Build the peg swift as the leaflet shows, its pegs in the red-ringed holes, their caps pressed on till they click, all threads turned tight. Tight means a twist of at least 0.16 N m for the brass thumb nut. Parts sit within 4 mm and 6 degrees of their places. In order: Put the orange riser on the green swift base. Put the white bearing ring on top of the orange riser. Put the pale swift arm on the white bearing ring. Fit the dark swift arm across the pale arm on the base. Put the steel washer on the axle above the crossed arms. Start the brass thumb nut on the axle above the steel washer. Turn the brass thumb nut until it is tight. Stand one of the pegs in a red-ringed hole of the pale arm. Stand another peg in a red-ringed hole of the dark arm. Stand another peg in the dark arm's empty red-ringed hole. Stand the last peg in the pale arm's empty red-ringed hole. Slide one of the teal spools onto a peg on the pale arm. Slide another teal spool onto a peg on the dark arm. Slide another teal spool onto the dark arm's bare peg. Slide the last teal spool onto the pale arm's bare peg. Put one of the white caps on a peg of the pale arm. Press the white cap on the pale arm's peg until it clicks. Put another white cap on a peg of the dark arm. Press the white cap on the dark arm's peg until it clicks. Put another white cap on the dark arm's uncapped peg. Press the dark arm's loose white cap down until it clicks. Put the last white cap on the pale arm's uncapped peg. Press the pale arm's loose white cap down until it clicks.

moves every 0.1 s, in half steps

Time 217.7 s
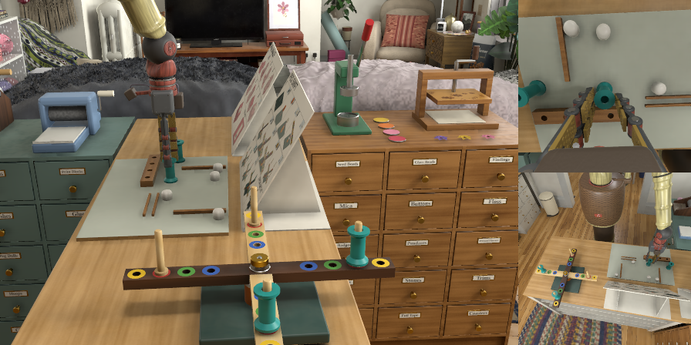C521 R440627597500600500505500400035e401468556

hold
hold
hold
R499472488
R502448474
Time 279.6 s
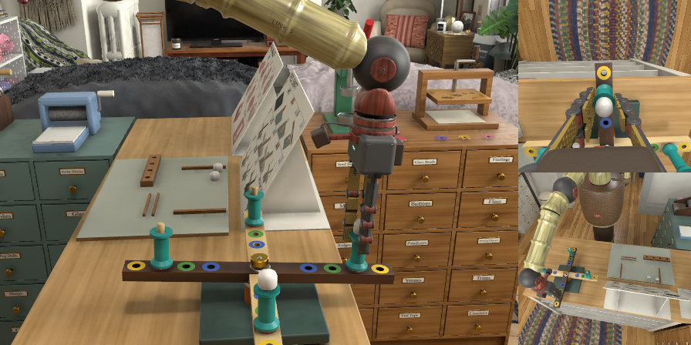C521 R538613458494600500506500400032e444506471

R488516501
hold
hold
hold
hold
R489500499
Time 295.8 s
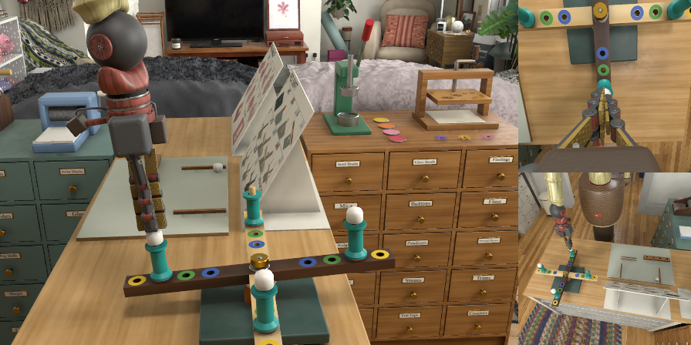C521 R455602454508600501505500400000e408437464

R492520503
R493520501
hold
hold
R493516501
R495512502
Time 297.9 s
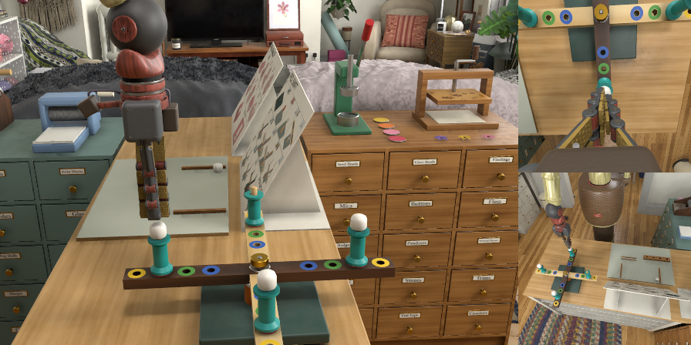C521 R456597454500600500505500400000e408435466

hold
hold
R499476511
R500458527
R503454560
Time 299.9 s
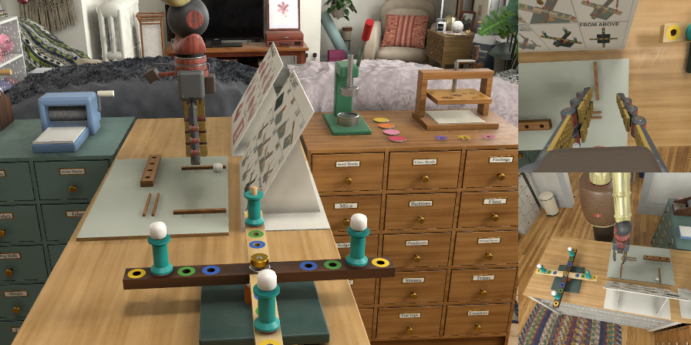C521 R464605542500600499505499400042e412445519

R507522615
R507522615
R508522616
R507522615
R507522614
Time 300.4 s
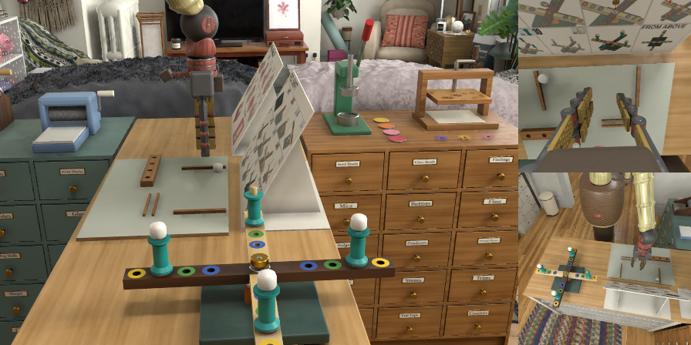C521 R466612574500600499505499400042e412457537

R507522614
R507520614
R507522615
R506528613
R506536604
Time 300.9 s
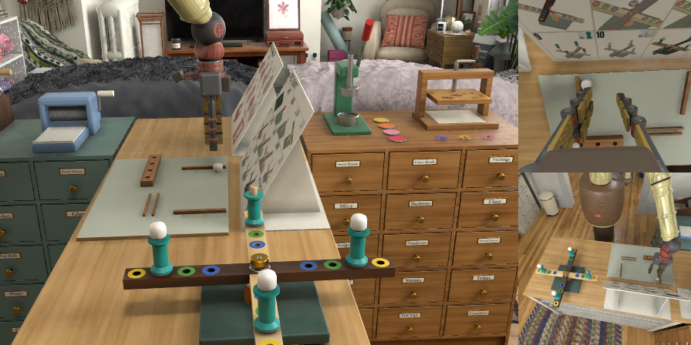C521 R468618601500600499505499400042e411474552

R505542574
R502542544
R499526515
hold
hold
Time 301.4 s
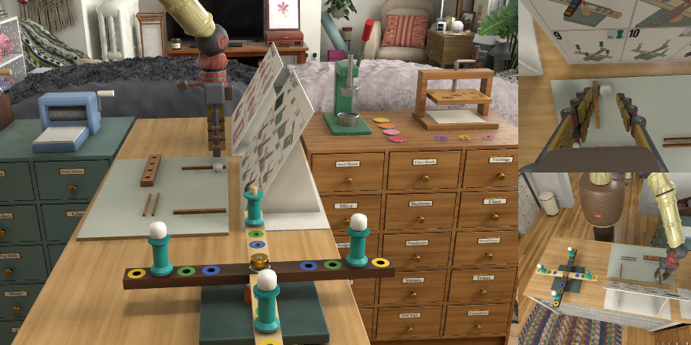C521 R469626613500600500505500400042e411487558

hold
hold
hold
hold
R500496496
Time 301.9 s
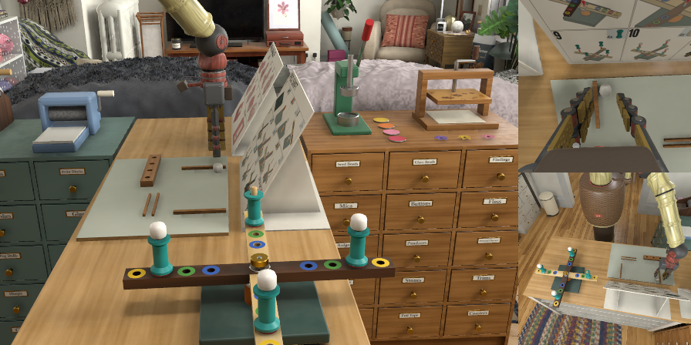C521 R469626613500600500505500400042e411487558

hold
hold
hold
R497510496
R497524496
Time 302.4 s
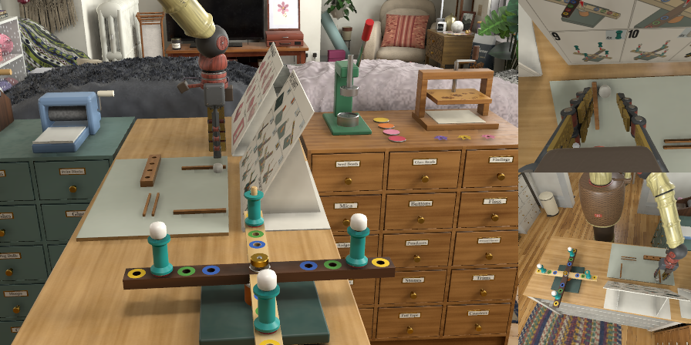C521 R470627612500600500505500400042e411487558

R497538496
R499536497500500500471
R497530496
R497520496
R498508499
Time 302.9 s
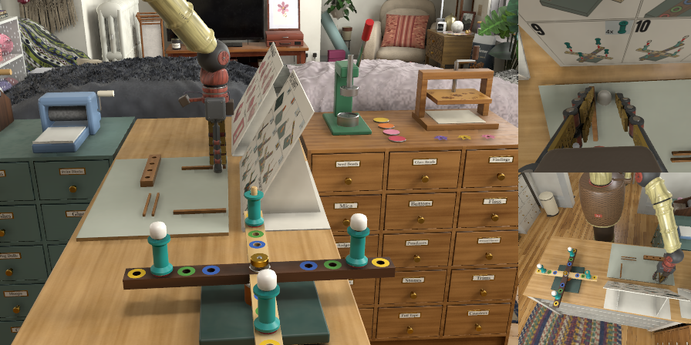C521 R470637612500600500505500400034e412495558

hold
hold
hold
hold
hold
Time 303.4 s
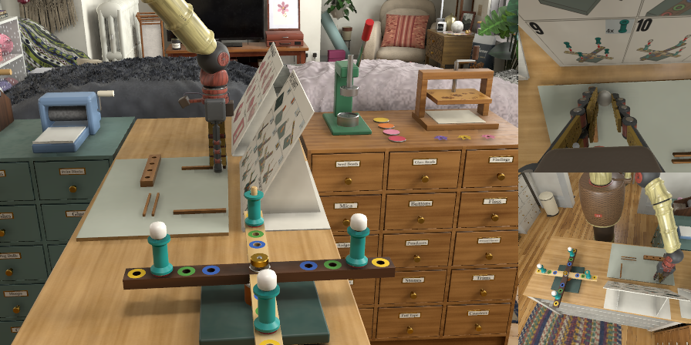C521 R470637612500600500505500400023e412496558

hold
hold
hold
R496494496
hold
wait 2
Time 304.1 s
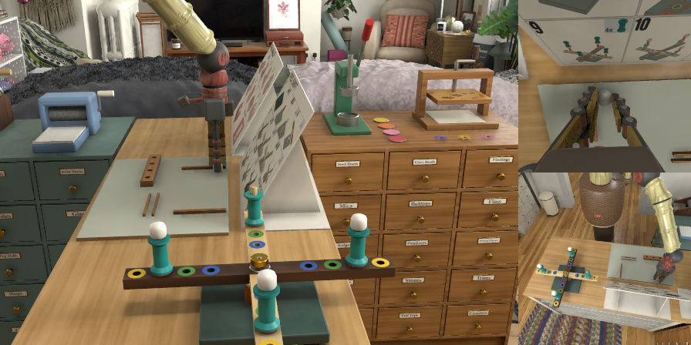C521 R469637612500600500505500400023e412496558

R499472488
R502446474
R511426447
R515428418
R520438398
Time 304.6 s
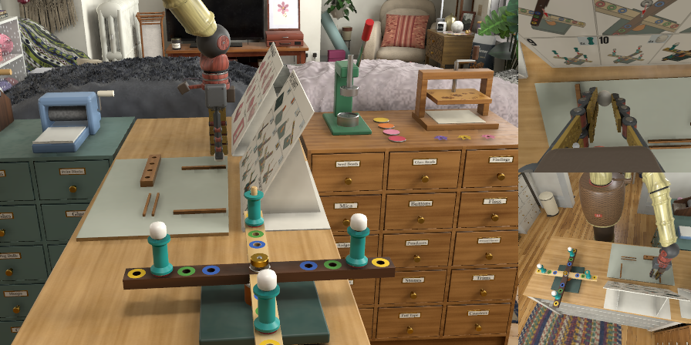C521 R472624600500600501505501400023e413481553

R521446392
R523456388
R523460388
R524462387
R522462386
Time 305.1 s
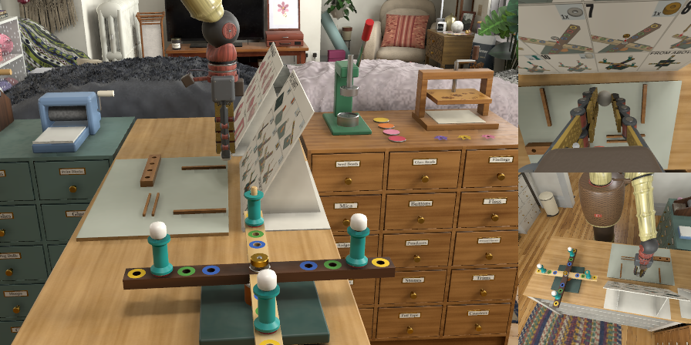C521 R478614572500600501505501400023e417466537

R522460386
R522462386
R522462386
R524462387
R523462388
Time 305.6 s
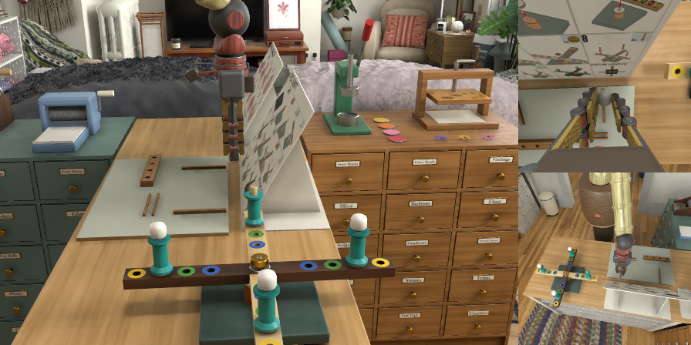C521 R484605544500600501505501400023e420455520

R523462388
R522462386
R522462386
R522462386
R523462388
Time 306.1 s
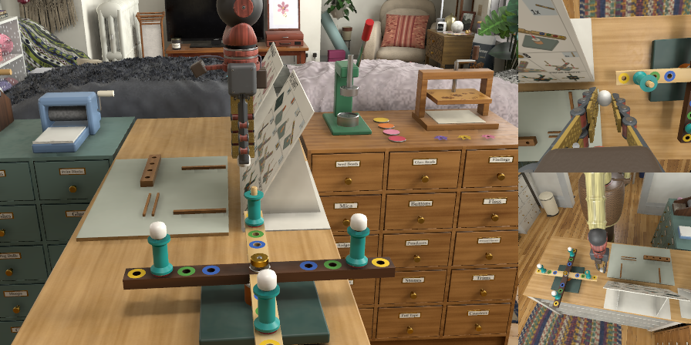C521 R490597518500600501505501400023e421448503

R523468388
R521480396
R515500422
R509514451
R502516479
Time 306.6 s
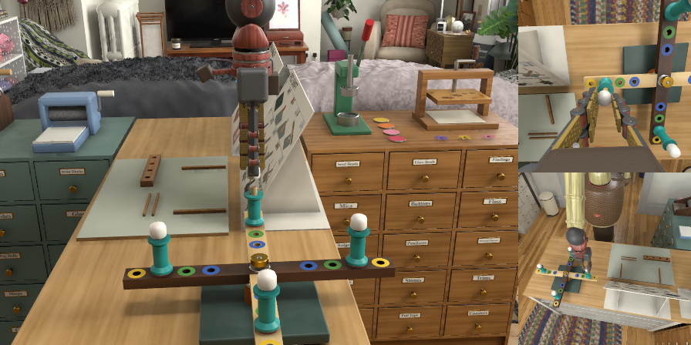C521 R495595496499600501505501400023e423447491

hold
hold
hold
R498496499
hold
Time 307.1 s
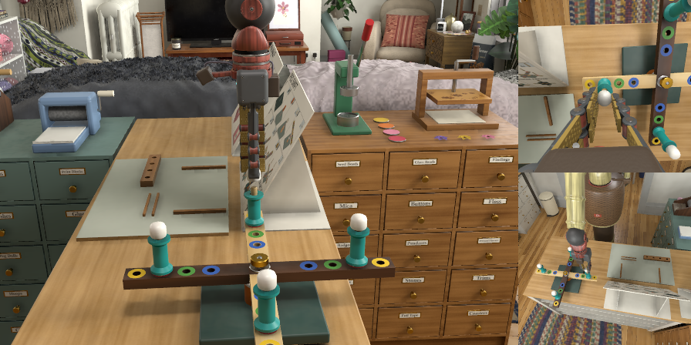C521 R495595496500600500505500400023e423448491

hold
R501498498
hold
R498498499
hold
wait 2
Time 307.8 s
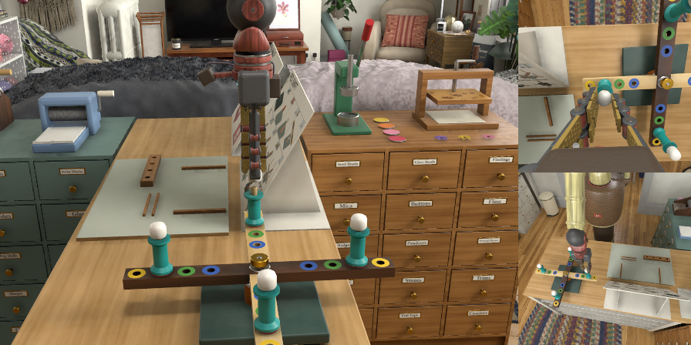C521 R495596496500600500505500400023e424448491

R495506497
R493516496
R493520496
R496514498
R496508498
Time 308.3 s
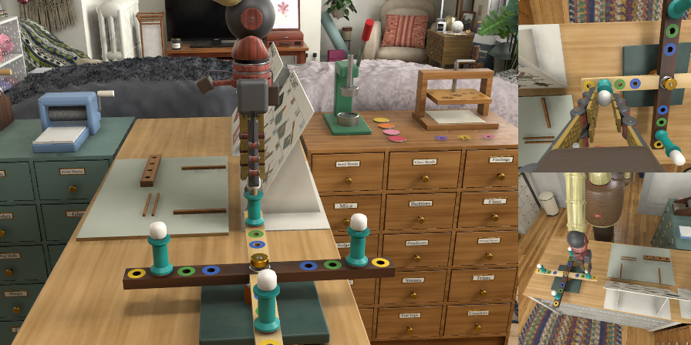C521 R495599496500600500505500400023e425450491

R496506498
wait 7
R496496498
hold
hold
hold
R497498496500500500510
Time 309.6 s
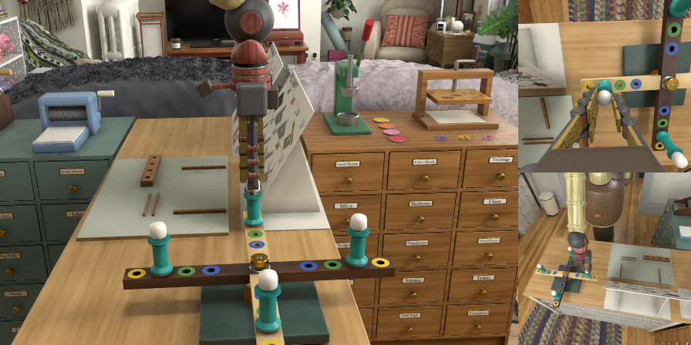C521 R494601496500600500505500400023e425451491

R497498496500500500508
hold
R498496499
hold
hold
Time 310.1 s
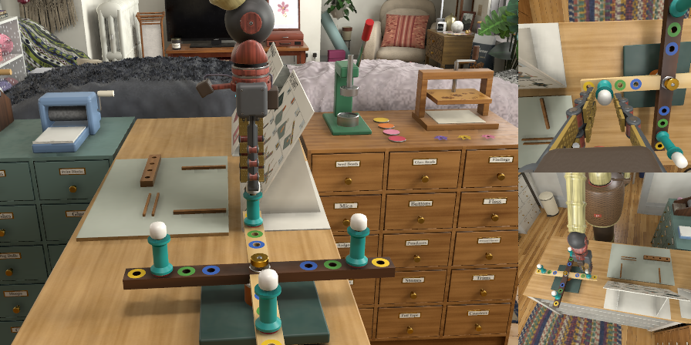C521 R494601496500600500505500400031e425451491

R496490498
R496478498
R496474498501500498469
R496482498
R496494498500500500500
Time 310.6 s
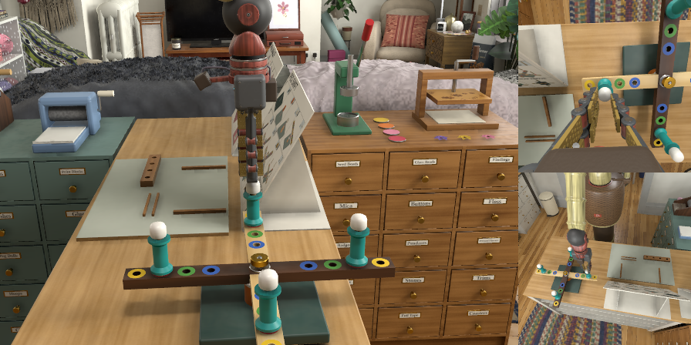C521 R494598496500600500505500400017e423448491

hold
hold
hold
R497498496
R497502496
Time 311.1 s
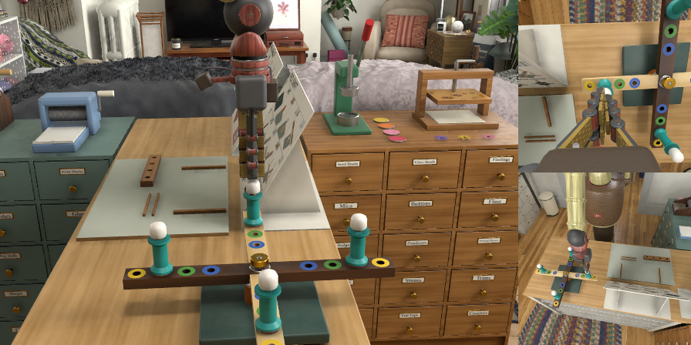C521 R494598496500600500505500400000e424449491

R496508500497500501500
R496514507494500499500
R497514510489500499500
R496514507
R496512503494500499500
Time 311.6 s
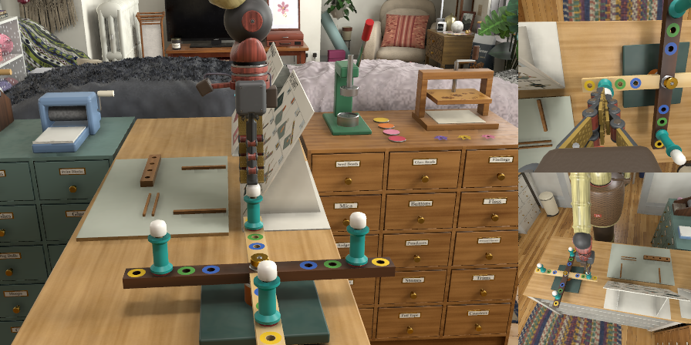C521 R494601498500600494505494400000e425451494

R495512497
R492516498
R492520498
R492522498497500501500
R492524498
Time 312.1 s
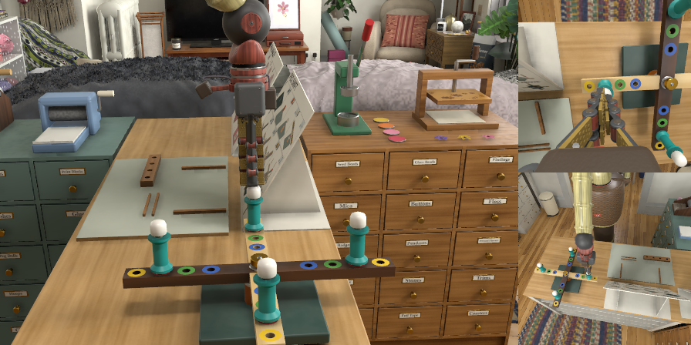C521 R494603498501600492505492400000e425453495

R490524497
hold
hold
R489518495
R489514495
R491510495503500504500
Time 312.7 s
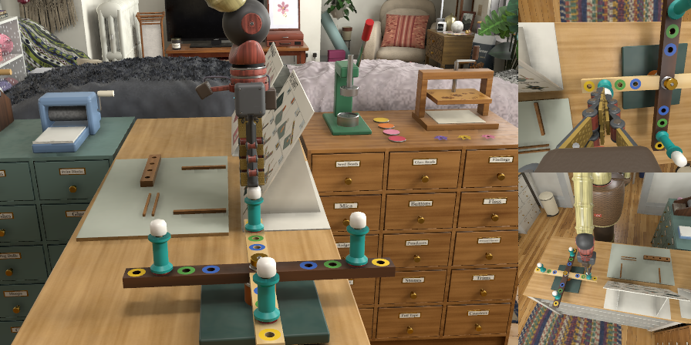C521 R494603498502600492505492400000e425453496

R491506495
R494502495
R494498495502500501500
R494496495
R496494496503500499500
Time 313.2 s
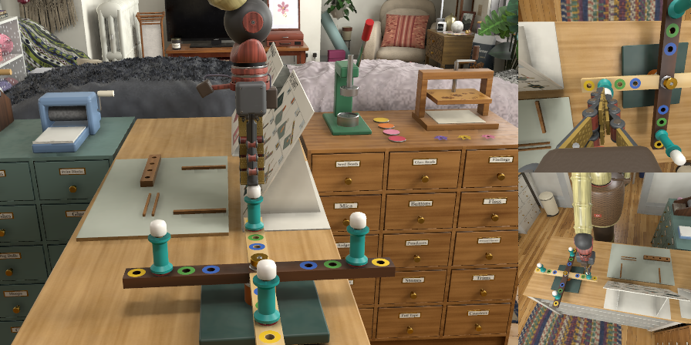C521 R494602498500600493505493400000e425452495

R496492496504500500500
R496490496
R497488492506500501500
R498484490509500500500
R499478488509500500500
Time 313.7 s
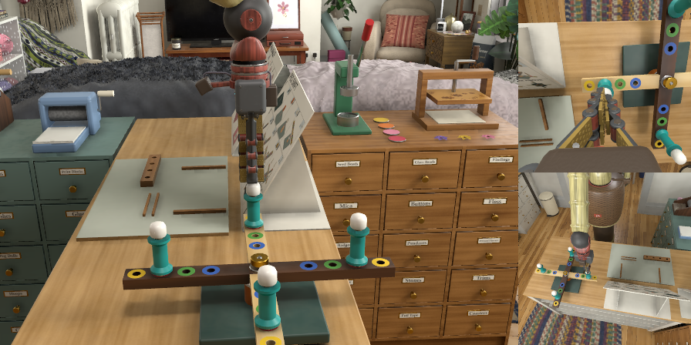C521 R494600496500600498505498400000e424450492

R497474492
R497480496
R498490499502500501500
hold
hold
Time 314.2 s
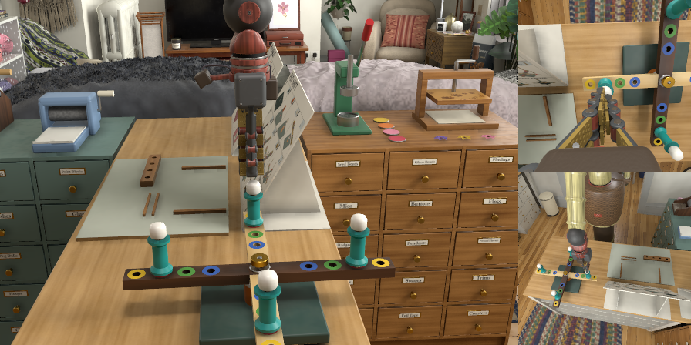C521 R494597496500600500505500400000e423448491

hold
R495476484500506500500
R493458470500512500500
R494444450501522498500
R488448440500532500540
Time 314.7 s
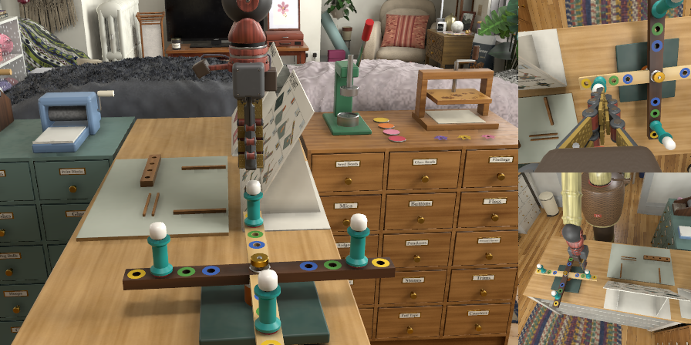C521 R493591491500600500497500400000e421443488

R490454439500538500540
R493462447500538500540
R495468453499538502540
R496468455499538502540
R493466456500538500540
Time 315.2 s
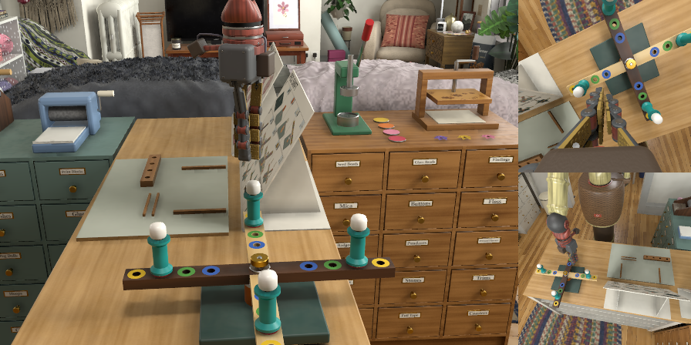C521 R492581478500600500464500407005e417437481

R490464453500538500540
R490460445500538500540
R490458441500536500540
R492468445500530500540
R495480457499520502540
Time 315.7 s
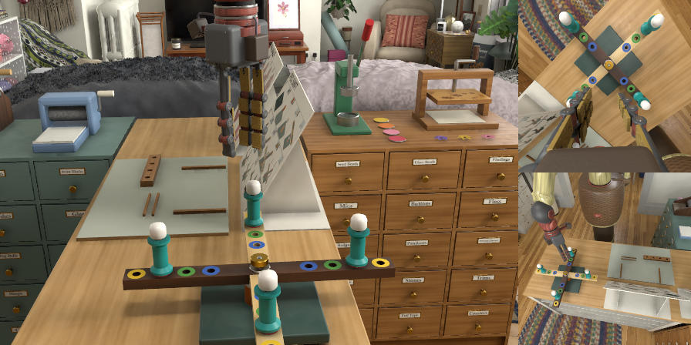C521 R490573464500600501437501422048e412432474

R497492476499510502540
R497496492498504499540
R497496501498500499540
R496496503500498500540
R497496501500500500540
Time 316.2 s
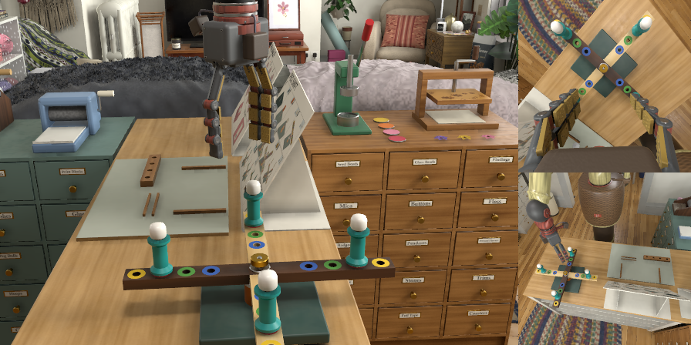C521 R490572461500600500434500425093e412431473

R498498499500500500539
hold
hold
hold
hold
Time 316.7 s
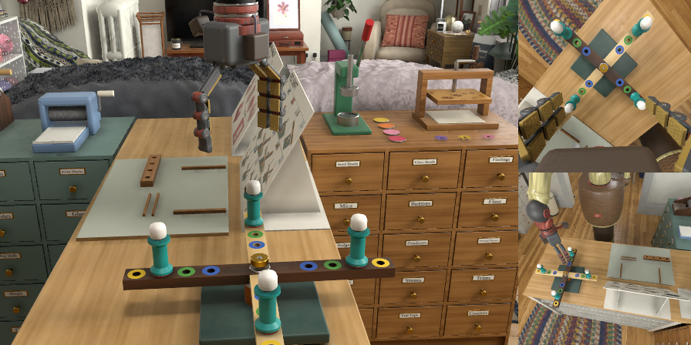C521 R490572461500600500434500425132e412432473

hold
hold
hold
hold
hold
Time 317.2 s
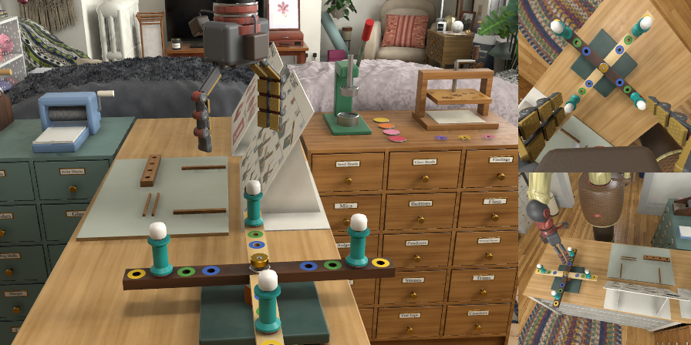C521 R490572461500600500434500425132e412432473

hold
hold
hold
hold
hold
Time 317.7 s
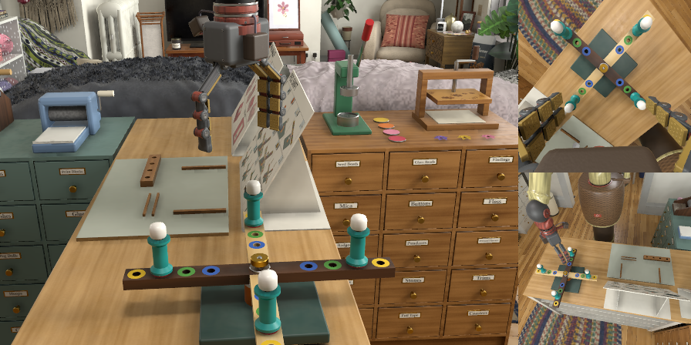C521 R490572461500600500434500425132e412432473

done
